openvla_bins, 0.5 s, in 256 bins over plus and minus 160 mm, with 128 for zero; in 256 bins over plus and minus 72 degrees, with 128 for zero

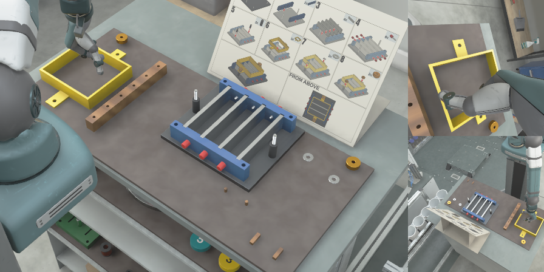R -251 -194 1522, 60 49 64, -78 17 60, 6, tips 73 20 110, 20 42 116, 5 40 64. Base. Camera 1079, 0 -67 -74

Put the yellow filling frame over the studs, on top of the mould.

64 106 157 112 91 75 13 128 128 128 128 128 128 128 128 128 128 128 128
